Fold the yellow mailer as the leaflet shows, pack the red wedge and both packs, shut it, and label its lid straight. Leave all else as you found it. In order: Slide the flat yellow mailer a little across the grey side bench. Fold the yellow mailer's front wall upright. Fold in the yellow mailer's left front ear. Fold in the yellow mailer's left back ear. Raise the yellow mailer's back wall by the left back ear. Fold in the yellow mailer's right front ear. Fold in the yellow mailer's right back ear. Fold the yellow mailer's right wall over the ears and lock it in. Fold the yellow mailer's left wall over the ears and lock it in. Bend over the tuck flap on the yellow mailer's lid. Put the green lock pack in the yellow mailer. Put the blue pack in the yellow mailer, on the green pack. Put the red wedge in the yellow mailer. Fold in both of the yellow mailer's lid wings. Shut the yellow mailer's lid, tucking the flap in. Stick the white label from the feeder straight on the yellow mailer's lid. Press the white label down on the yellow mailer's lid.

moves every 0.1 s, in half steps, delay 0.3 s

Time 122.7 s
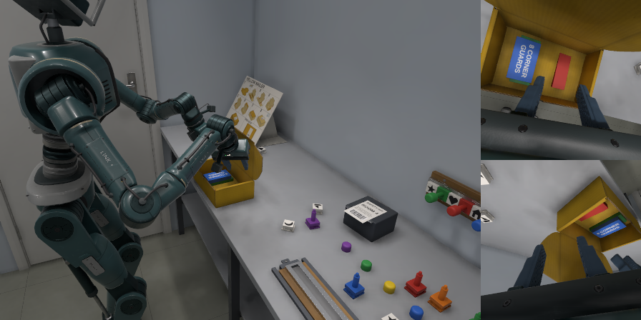C526 R499623496518582554402510517046e444605410 L475628535546589503548478415047e406606584

L438418561446472501500e423508541
L442430560445466508500e427510530
L447444558445462512500
L452458551446462518500
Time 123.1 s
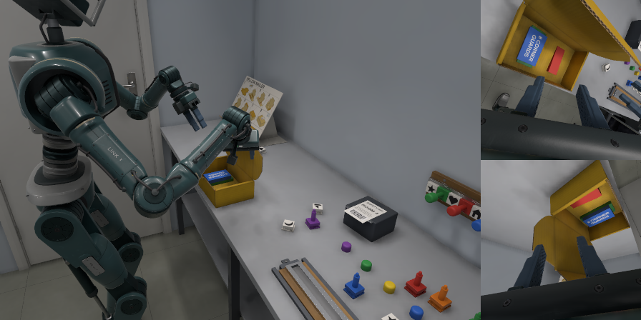C526 R502618500509580560400507506046e450602416 L462608548551583479557449436047e391607598

L458472546446460521500e440502516
L461482542449460525500e438496521
L467492539451460527500
L471496536453460529500
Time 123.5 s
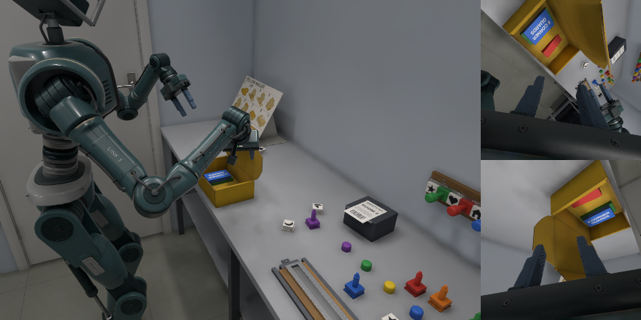C526 R502618500509580560400507506046e450602416 L451597559552576461574437476047e377609603

L476502534456460530500
L478506531456460532500
L484514532458458532500
L494520533462456531500
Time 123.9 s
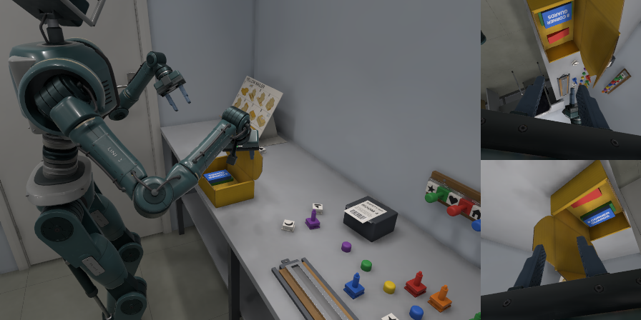C526 R502618500509580560400507506046e450602416 L444595567551571451586452520047e366609604

L513532535468454533500e489514481
L533546536476452532500e504512483
L565566531496456527500e527506492
L588578524513464522500e550502497
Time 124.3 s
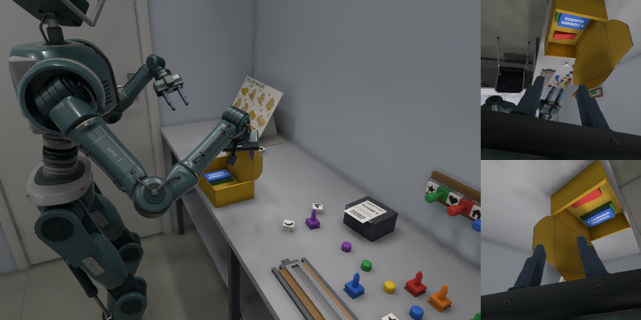C526 R502618500509580559400507506046e450602416 L442598574551567446581483556047e359612602

L589570518522472515500
L570554513519480509500
L539530507513490504500
hold
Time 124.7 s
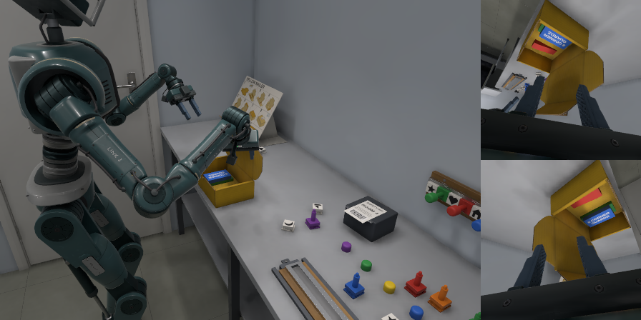C526 R502618500509580559400507506046e450602416 L456612580553575460563497578047e364614599

L502500500
L500498500502500500500
L500500500
hold
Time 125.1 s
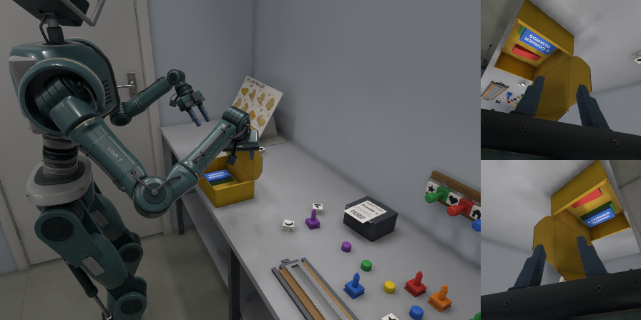C526 R502618500509580559400507506046e450602416 L463618582553579470557493582047e370614599

R502500502500496502500 L504500501500504500500
R520502511503484504500 L523500509496518501500
R541504521503468508500 L543500518492532503500
R554502529503458510500 L556502525488540504500
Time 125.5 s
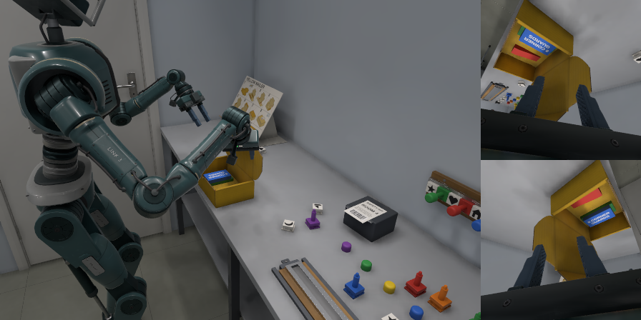C526 R502618500509580560400507506046e450602416 L463618582553580470557493582047e371614599

R556500529503456510500 L558502524488544502500
R550502529505458509500 L555502521488542502500
R541512533503464508500 L552510511490536501500
R531524536503468506500 L547522502492530501500
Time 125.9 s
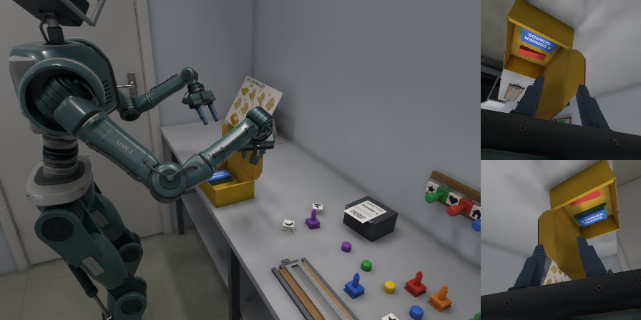C526 R510619504490578561402501482046e457598425 L472618586542578454575499566047e380609601

R513534535501480504500 L535532489496520501500
R496540533500492502500 L525538474
R488542528 L514540470
R487534522500502500460 L511534474502500500460
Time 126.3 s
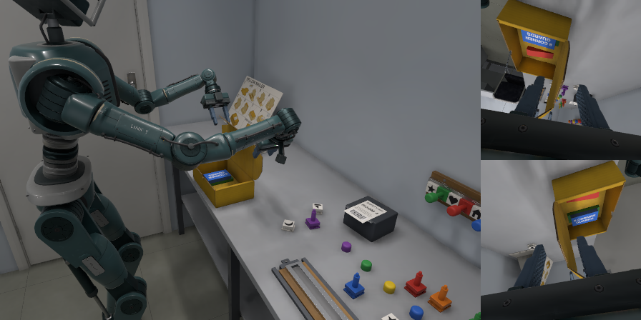C526 R518622512470575558410497457046e467586443 L482621587528575440589503545047e397601601

R492522515500502500460 L506520485500500500460
R497510506500500500460 L503508494500500500460
R500502500500500498465 L500502498500500500462
L500500500
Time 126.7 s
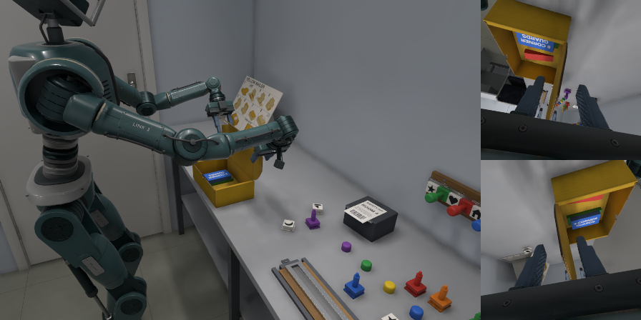C526 R515629517468575558410496456040e467586450 L486628582526575440590503543042e400602597

hold
hold
hold
hold
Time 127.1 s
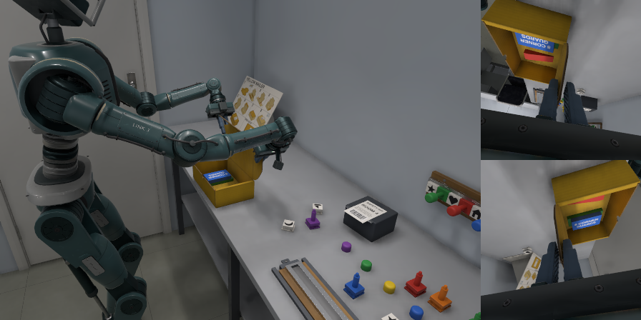C526 R515630518469575558410497456004e466587450 L486629581526575440590503543006e400602597

R500500500500500500500
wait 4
R502500500
hold
hold
R498500498500514498500 L496500499500486502500
R494500497500528498500 L492502497502470502500
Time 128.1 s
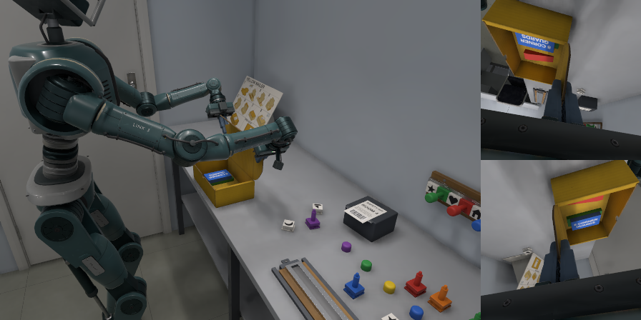C526 R515630518469575558410496456002e466587450 L486629581527575440590503543002e400602597

R487500496500540498500 L487502494502458500500
R485500496500548498500 L487502492502452502500
R483500496500552498500 L486502490502448502500
R484502498500552498500 L488504487502448502500e453538478
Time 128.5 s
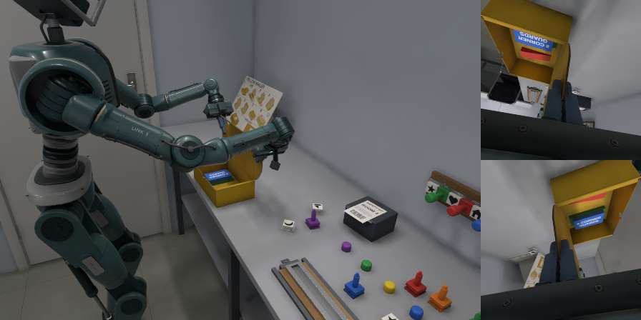C526 R515630518475576560406496465002e464591446 L485629581533575443585503552002e396605597

R484502500500552498500 L490504487502448502500e462536471
R484502502500552498500 L492506487502448502500e469532468
R484502504500552498500 L492506485501448504500e475528465
R484502504500550498500 L492506485501450504500e484526460
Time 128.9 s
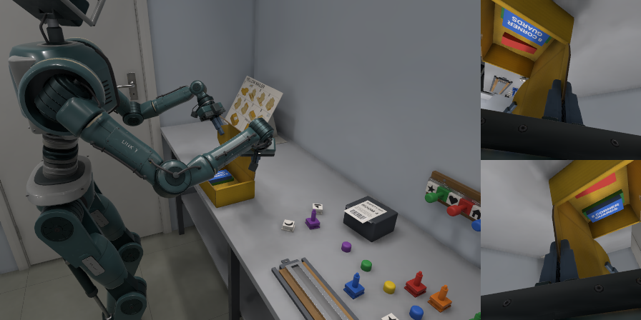C526 R511630517499576565400498500002e456602434 L482629579552575459561501579002e384613594

R485504506502550498500 L494508483500448502500
R485504508502550498500 L496508482500448502500
R485504510502552498500 L498508482500448502500
R487504510502552498500 L498508482498450502500
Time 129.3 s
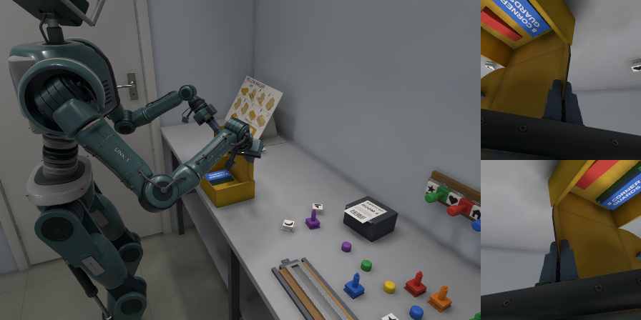C526 R508630517524576561407500537002e449609429 L481628577564574482528499596002e378620587

R487504512504550497500 L499508480498450502500
R489504512504550497500 L501508480498450502500
R492504513504550497500 L503508479498450502500
R490506514504548497500 L501510480498452500500
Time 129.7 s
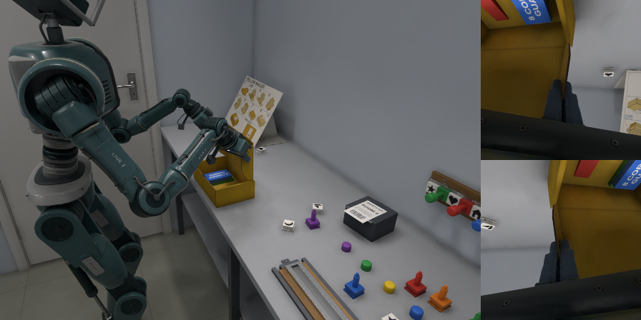C526 R505630518547574548428501569002e442615433 L480628574568572508490499599002e378625575

R485510508509538489500 L495514478501462490500
R478514501513526478500 L487518480505474479500
R473522494518514467500 L477526479512486470500
R470528490521506459500 L471532482517494463500
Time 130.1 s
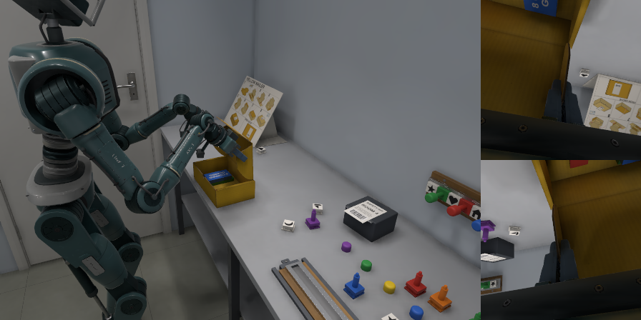C526 R503630520563572529458500591002e436620444 L480628571563570533454500589002e381627561

R468532488520500455500 L470538484519500459500
R470534488518498455500e430514445 L470542488521502459500
R474536487516494455500 L472544490523504461500
R478538487512490456500 L475544493525506464500
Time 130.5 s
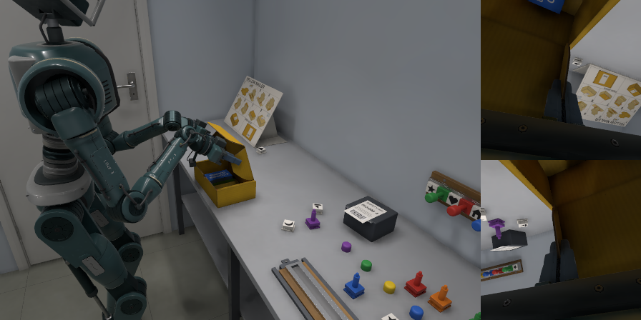C526 R498633519581552528471495595002e422626439 L476631567573550547443505582002e368630556

R483534490509490462500 L481540495522508471500
R487528494506492471500 L485534496517506479500
R494516499504496483500 L492524497511502488500
hold
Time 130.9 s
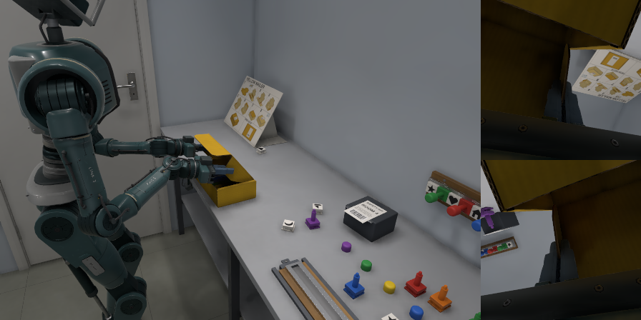C526 R492639516592518536465493593002e408628429 L470638564585516550449508586002e352630557

L500510498499500504500
hold
R500500502
L500500500500500500500
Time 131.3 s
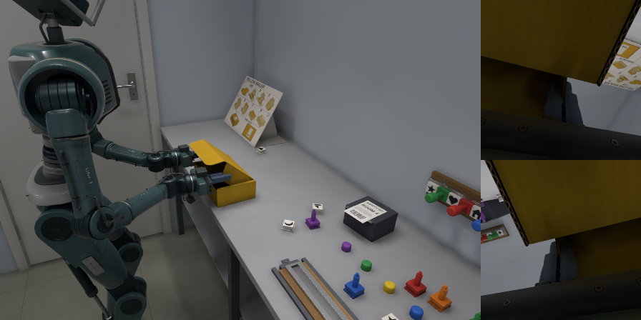C526 R490643515592502540460495592002e407628427 L468641564588501548452506588002e350629561

hold
hold
hold
L502502500500500500518
hold
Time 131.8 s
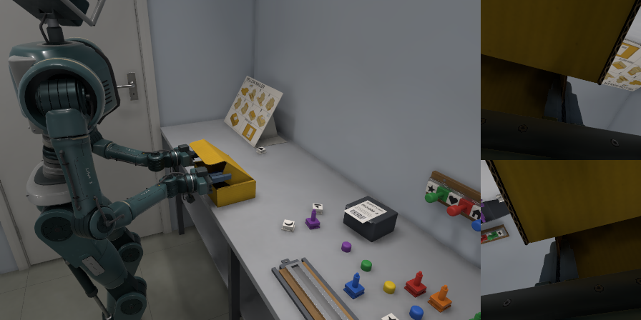C526 R490643515592503540460495592002e407628427 L468641564588502548452506588002e350629561

hold
L500500500
hold
L500500500500500502500e503498510
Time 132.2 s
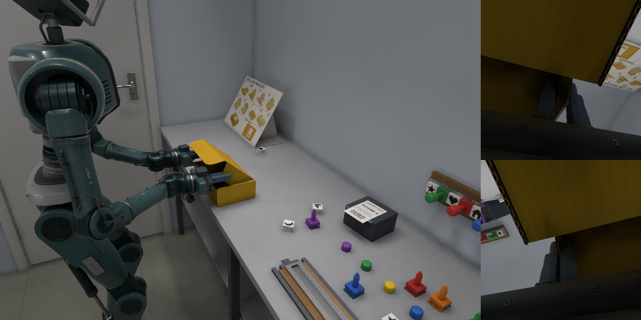C526 R490643515592503540460495592002e407628427 L468641564588502548452506588019e350629560

L500500500501500504500e507498525
Le513496535
L485502494
L463506481e477496509
L463506477e479496511
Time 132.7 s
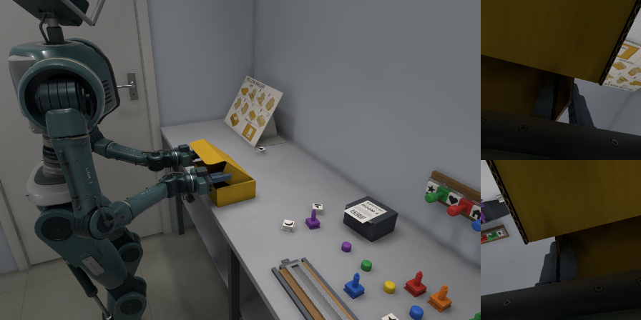C526 R490643515592503540460495592002e407628428 L468641564588503548452505588020e351629563

L480502487e499496522
Le516494532
L482498500496502503540e499492534
L449496497491504505500e460484532
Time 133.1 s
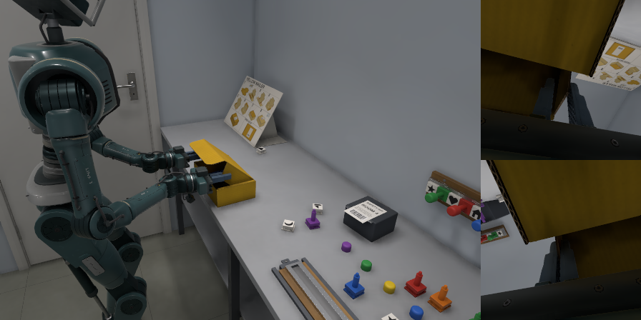C526 R490643515592503540460495592002e407628427 L463642560588504548452505588020e348628566

L430498520478508513500e432470550
L440496563463514523500e428444591
L465492584454520531540e450426622
L492484572454524531540e488416633
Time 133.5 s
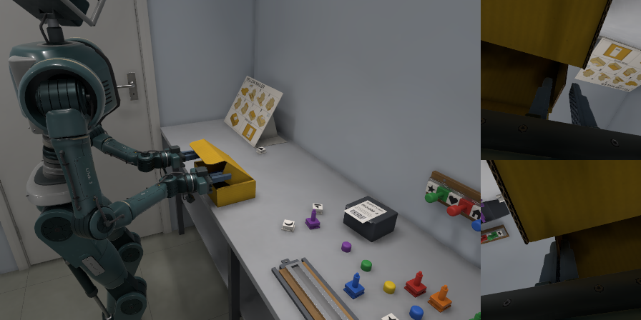C526 R490643515592503540460495592002e407628427 L458642560588507546453507588030e346626573

L513482549456524530540e526410630
L531480532460526532537e552408618
L539480519462526531500e564410596
L540482513466526531500
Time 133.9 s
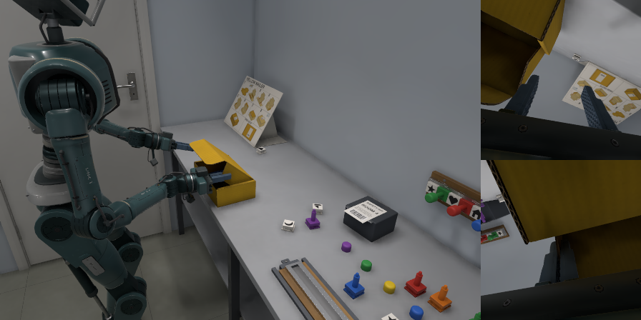C526 R490643515592503540460495592002e407628427 L449640573589535528462525589066e336612595

L538480511468524529500
L536482509469522526500
L536482501469522526500
L540484495469524526500
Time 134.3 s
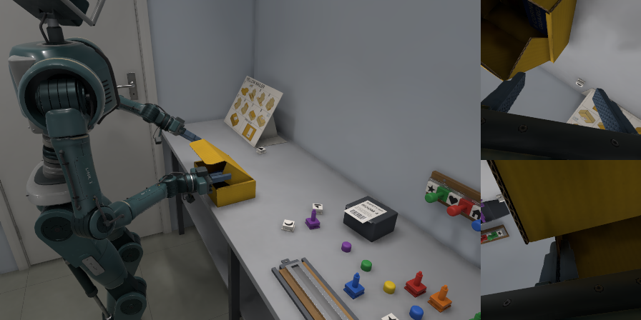C526 R490643515592503540460495592002e407628427 L456636578582558500471541587102e348594616

L543486486469526524500e559494504
L547496461469526524500e573524486
L552508436469528522500
L550518423474524518500
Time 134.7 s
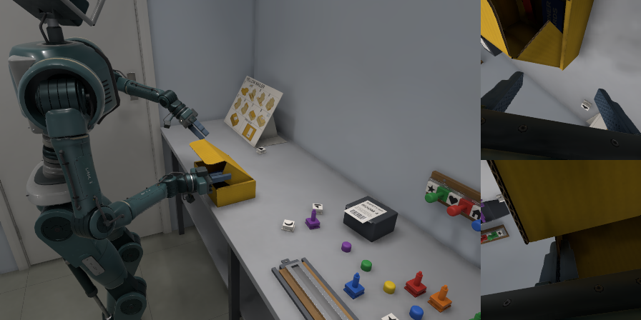C526 R490643515592503540460495592002e407628427 L464632579568569474476554581103e359583623

L541526430482518513500
L529536446489510508500
L517542465
L508538483
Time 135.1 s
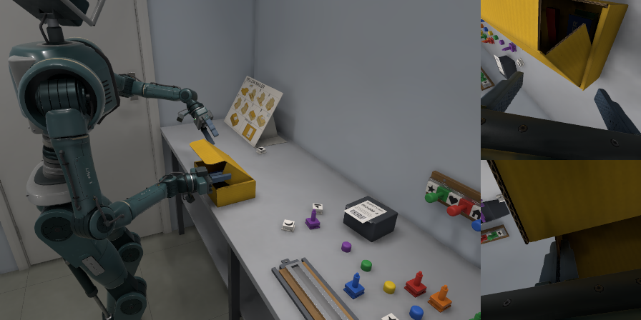C526 R490643515592503540460495592002e406628427 L475633569550570449480566572103e376590618

L503528495500500500500
L500524498
L497526496
L497526496
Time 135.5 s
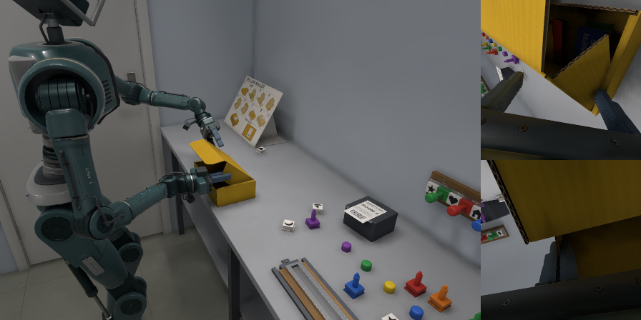C526 R490643515592503540460495592002e406628427 L479641561545569444481569570103e383596612

hold
hold
R500502500500500500518
hold
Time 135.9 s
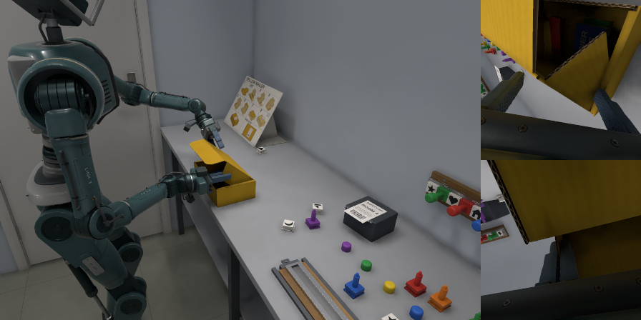C526 R490643515592503540460495592002e407628428 L480642561546569444482569570101e383596612

hold
R502500502
R498500498
R477500491
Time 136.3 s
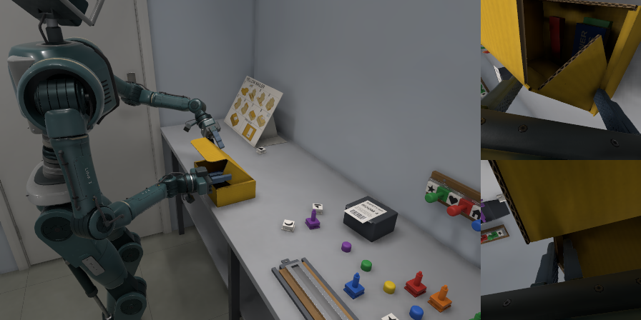C526 R490643515592503540460495592014e407628427 L480642561546570445481568571101e383596612

R455500478498500502500
R440496462499498506500
R448494445495496511500
R486492429493492521500e471472423
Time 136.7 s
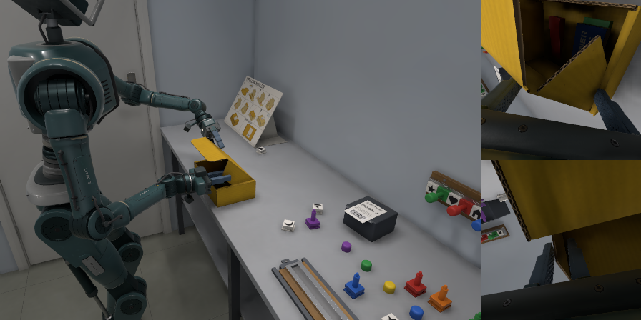C526 R488643514592503540460495592020e405628426 L480642561546570445481568570101e383596612

R523486418490488528480e508462412
R533464435486486530500e570446404
R521446463482486531500e619428411
R510436485478486533500e640418432
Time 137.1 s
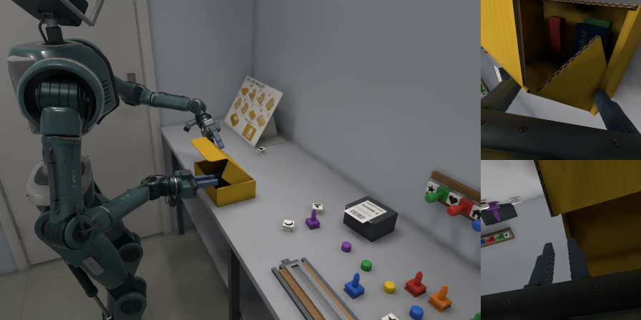C526 R479642503590513542458494591020e397624413 L480642561546569445481568570102e383596612

R497424508474486532500e630434476
R483412535470486530500
R467420565470482530500
R455444587470480530500
